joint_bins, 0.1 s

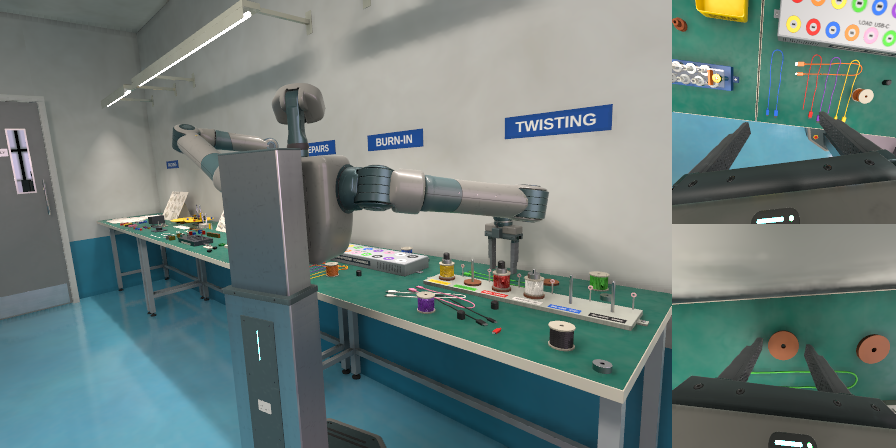R joints 73 56 -78 82 -99 86 -128, 648 -466 22, 0 0 -100, -46 -89 0, 78. L joints -9 118 16 120 117 -80 34, 430 447 283, 0 0 -100, 0 -100 0, 128. Torso joints 665. Base. Camera -865 -707 456, 83 53 -16, 53 -84 -6

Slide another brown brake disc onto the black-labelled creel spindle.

128 128 128 128 128 128 128 155 128 128 128 128 128 128 128 255 128 128 128 128
